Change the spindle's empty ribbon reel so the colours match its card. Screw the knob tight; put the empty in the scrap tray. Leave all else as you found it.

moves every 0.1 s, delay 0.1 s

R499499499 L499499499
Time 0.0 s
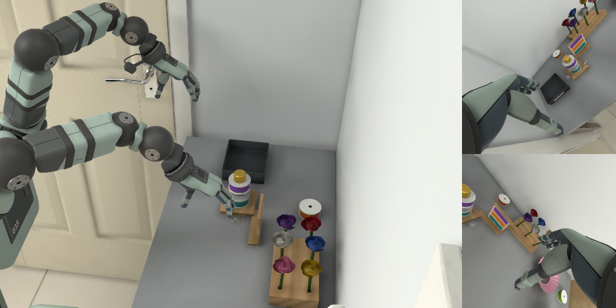C540 R487725469500600500600500492081t513490603i518589604m503590605r489590602e403665435 L463714559500600500400500507080t513510603i518411604m503411605r489410602e395658517

R499497499 L499497499
R499491499e501492500 L499490499e501492500
R499482499e501483500 L499482499e501483500
R498474499e501478500 L498475500e501477501
R498472499e500478501 L498473499e500478501
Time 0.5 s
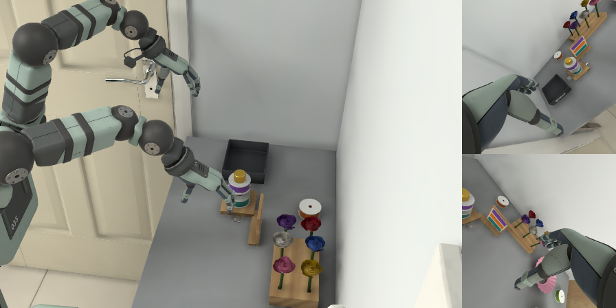C540 R488720469500600500600500492081t513490603i518589604m503590605r489590602e403662435 L464709559500600500400500507080t513510603i518411604m503411605r489410602e395654517

R499474499e500479501 L498474499e500478501
R499478499e501480501 L499477499e501479501
R499480500e502480500 L499479499e502479500
R499480500e502480500 L499479499e502479500
R499481499e502480500 L499481499e503479500
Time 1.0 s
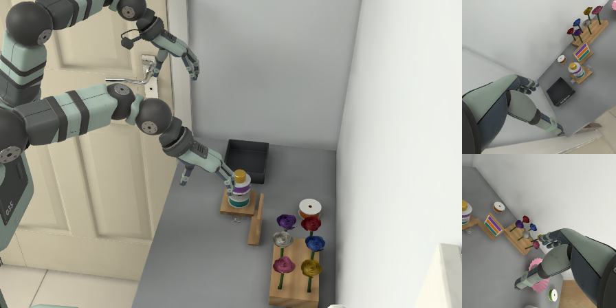C540 R488706470500600500600500492081t513490603i518589604m503590605r489590602e403648435 L463696559500600500400500507080t513510603i518411604m503411605r489410602e395640517

R498487499e503484499 L499487500e504483499
R498495499e503493499
Re502500500 L499499499
hold
hold
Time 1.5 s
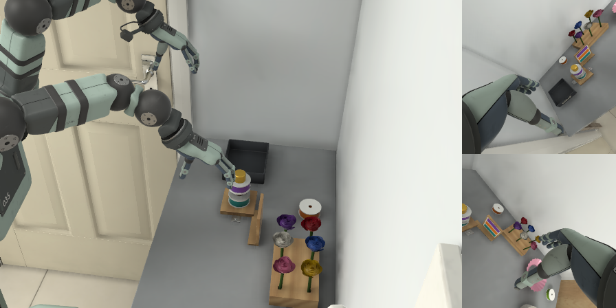C540 R488703469500600500600500492081t513490603i518589604m503590605r489590602e404644434 L464693559500600500400500507080t513510603i518411604m503411605r489410602e396636517

hold
B502500500
B510498501
B522496503
B533494505
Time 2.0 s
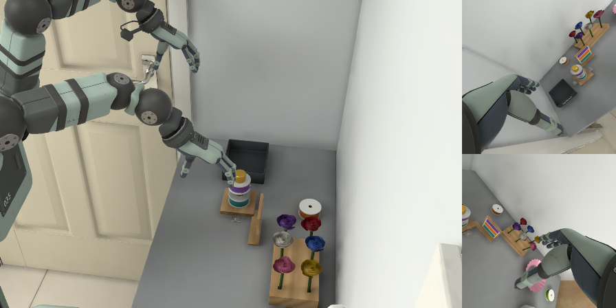C540 R489702469501600500600499492081t513490603i518589604m503590605r489590602e405644434 L464692559500600499400500507080t513510603i518411604m503411605r489410602e397636517

B543493506
B549491507
B551491507
B549491507
B544493506
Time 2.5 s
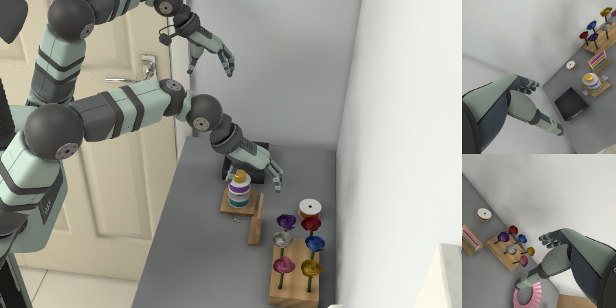C540 R514704466500600500600500494081t513490603i518589604m503590605r489590602e428644430 L488693555499600500400499505080t513510603i518411604m503411605r489410602e418636513

B537494506
B526495504
B515497502
hold
hold
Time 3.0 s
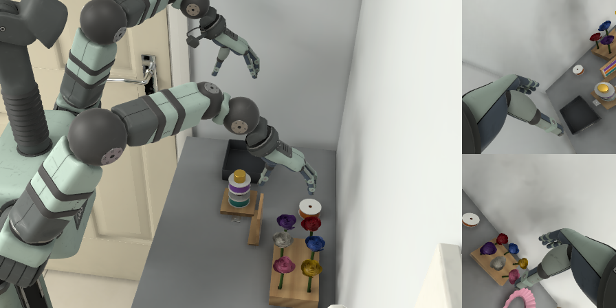C540 R528703465500600500600500496081t513490603i518589604m503590605r489590602e445643427 L501693554500600500400500503080t513510603i518411604m503411605r489410602e434636509

hold
hold
hold
hold
L499499499
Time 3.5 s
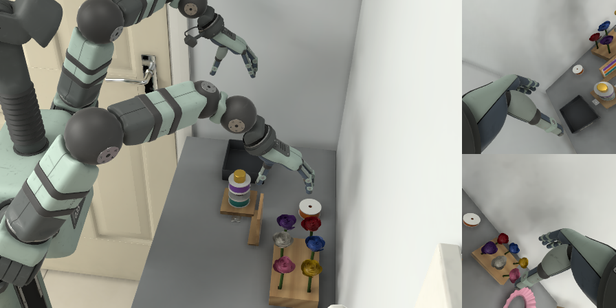C540 R528703466500600500600500496081t513490603i518589604m503590605r489590602e445644427 L500693554500600500400500503080t513510603i518411604m503411605r489410602e434636510

hold
hold
hold
hold
Lr500501500
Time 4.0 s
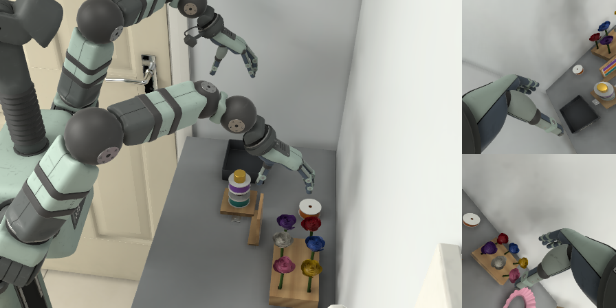C540 R527703465500600500600500496081t513490603i518589604m503590605r489590602e445643427 L500692554500600500400500503080t513510603i518411604m503411605r489410602e434636510

Li501500500m501500500r500517501
Li502500500r501544490
Lm502500500r502554465
Lr502539456
hold
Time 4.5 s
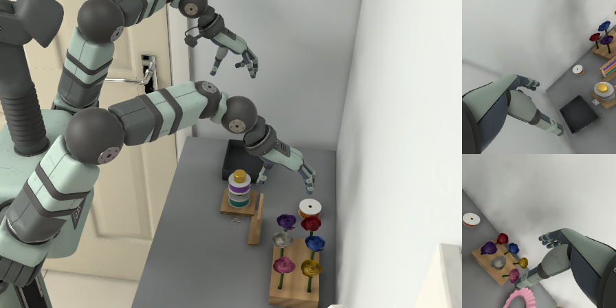C540 R528703466500600500600500496081t513490603i518589604m503590605r489590602e445644427 L500692554500600500400500503080t513510603i520411604m505411605r491465573e434636510

hold
Lr500501495
R497500498 L499500499t500499500i500504501m500502500r500499496
R489499493 L499504496500504500500t500495501i500508501m500505500
R478499487 L499509491500508500500t500492501i500511501m500508500
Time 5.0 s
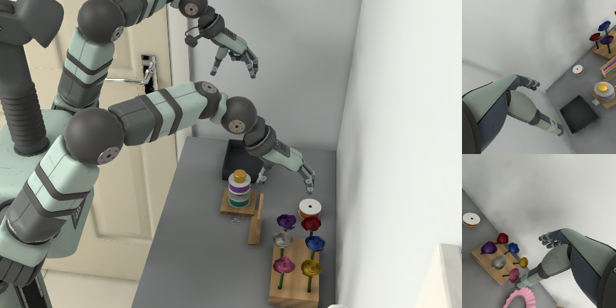C540 R527703465500600500600500496081t513490603i518589604m503590605r489590602e445643427 L500693554500600500400500504080t513510603i520413605m505411605r492467557e434636510

R465499479 L500514486500512500500t500490501i500511500m500510500
R456499473 L500518483500516499500t500489500i500510500m500511500
R451499470 L501521482500518499500t500489500i500504500m500511500
R451499471e476494456 L501522482500519500500t500495500i500504500m500505500
R452500472e485503450 L502523482500518500500t500496500m500504500
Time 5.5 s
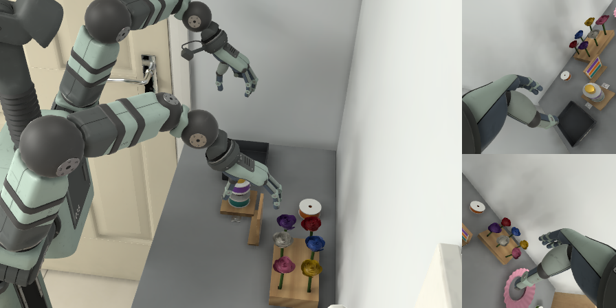C540 R505703452501600500600499496081t513490603i518589604m503590605r489590602e431636407 L501703546500600500406500533054t513494604i520427605m505427605r492466556e438638513

R455500473e491509451 L502523482500518500500t500489500i500506500m500504500r500500499e512504509
R464500477e493510461 L502523482500519500500t500499500i500501500m500501500r500501500e509503512
R474499484e496509474 L502522482500519500500t500492500i500504500m500504500r500500499e510504512
R486499493e500505488 L502522483500518500500t500504500i500498500m500499500r500500501
R494500498 L502522484500518500500t500503500e513506510
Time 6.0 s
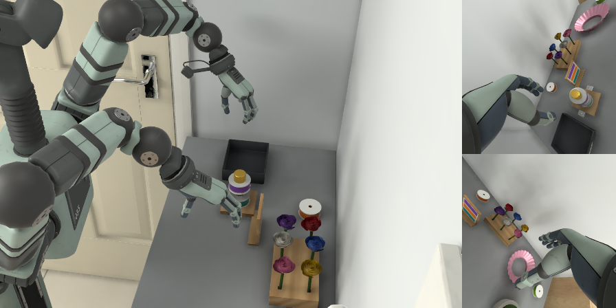C540 R489703442501600500600499496081t513490603i518589604m503590605r489590602e427640389 L503715537500600500422500562044t513488605i520432605m505431605r492466555e444640518

L502522484500518500500m500499500e512506513
L501522483500518499500e513508511
L501522482500518499500
L501522482500518500500e516512509
R499499500 L501524485500516500500e515511511
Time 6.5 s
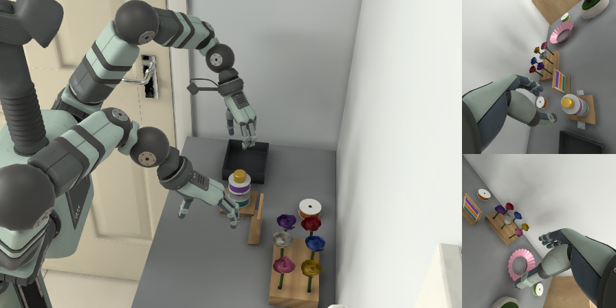C540 R489703442500600500600500496081t513490603i518589604m503590605r489590602e427640389 L505727528500600500446500584050t513492605i520429605m505430605r492466556e451644523

L501526489500512500500e516512509
L500524493500507500500e516512504
L499520497500503500500e513511501
L498512499
L498505500
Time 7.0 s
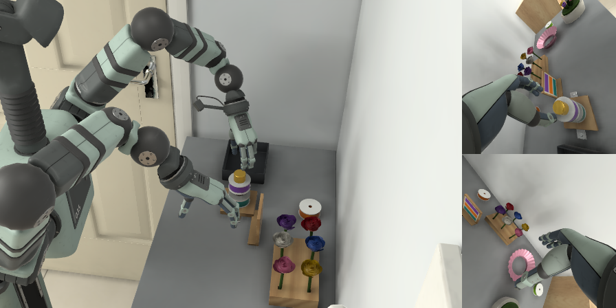C540 R489703442500600500600500496081t513490603i518589604m503590605r489590602e427640389 L505738525500600500457500590050t513492605i520429605m505430605r492466556e457649525

hold
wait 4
L499499499
R498499499 L498499499
hold
hold
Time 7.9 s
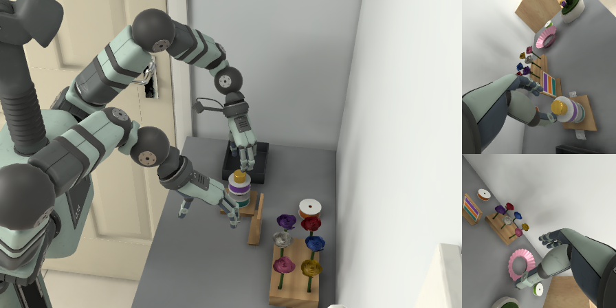C540 R489703442500600500600500496081t513490603i518589604m503590605r489590602e427640389 L505738525500600500456500590050t513492605i520429605m505430605r492466556e457649525

hold
L499507500t500498500i500501500m500502500
L499515501t500495500i500505500m500505500
L498522501m500505500
L498524502t500499500i500501500m500501500
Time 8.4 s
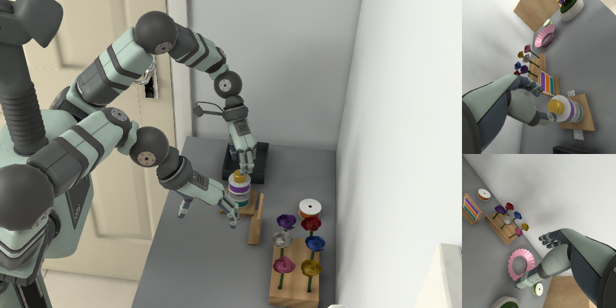C540 R489703442500600500600500496081t513490603i518589604m503590605r489590602e427640389 L505742525500600500457500590044t513490605i520432605m505432605r492466556e459651525

L498522501t500489499i500504500m500505499r500500499
L499516501t500499500i500501500m500501500
L499509500t500494499i500504499m500504499
Lt500503500i501500500m500499500
hold
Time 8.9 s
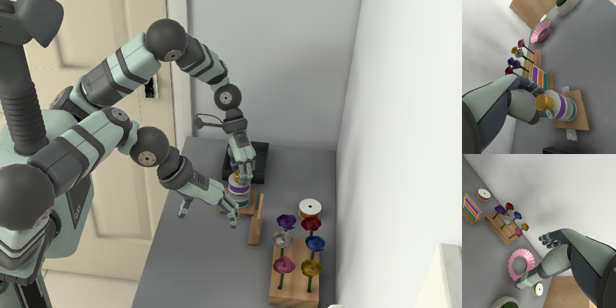C540 R489703442500600500600500496081t513490603i518589604m503590605r489590602e427640389 L505751525500600500456500590036t513485604i520435605m505436605r492466555e463656527

Lt500500501i500501500m500501500
Lt500495500i500505500m500505500
Lt500491500i500509500m500509500
Lt500495500i500505500m500507501
Lt500499500i500505500m500499500
Lt500492498i499504499m500503498
Lt502476492i498511497m500511495r500500498
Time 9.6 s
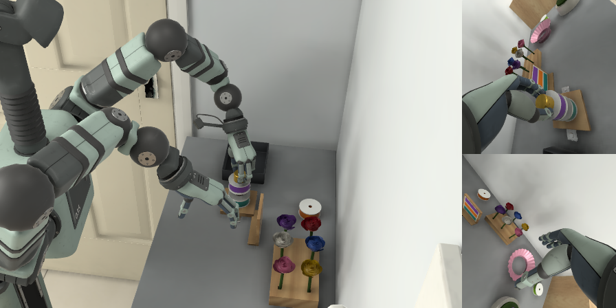C540 R489703442500600500600500496081t513490603i518589604m503590605r489590602e427640389 L505751525500600500457500590027t513481605i520442606m505440606r492466555e463656526

Lt504464484i497518494m499519493
Lt503471488i498515495m499515494r500500497
Li498516495m499515495e494495513
Lr500500498e488490526
Lr500500498e485489533
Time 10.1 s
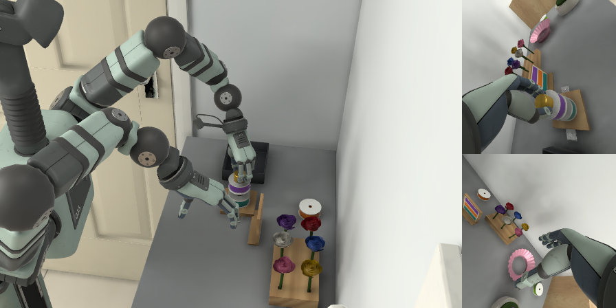C540 R489703441500600500600500496081t513490603i518589604m503590605r489590602e427640389 L505751525500600500456500590023t512478604i519443605m504442605r492466552e461654532

Le485491533
L499498500r500500498e485494534
Le485497535
Lr500499498e486501535
Le486504534
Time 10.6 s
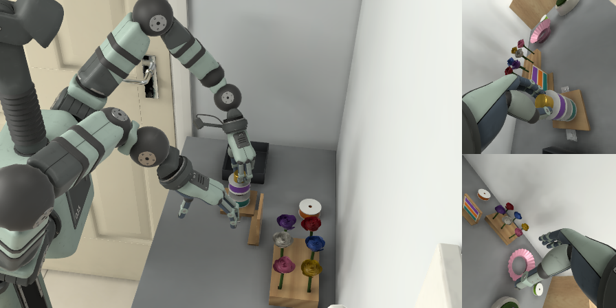C540 R489703442500600500600500496081t513490603i518589604m503590605r489590602e427640389 L505751525500600500457500590023t512478604i519443605m504442605r492466549e454651546

L499498500501488500500e485501525
L499498500501467500500r500499499
L498497500501451500500
L498497500501446499500t503468486i498518494m501516493r500499499
L498497500501446499500t504465484i498520493m500519492r500499499
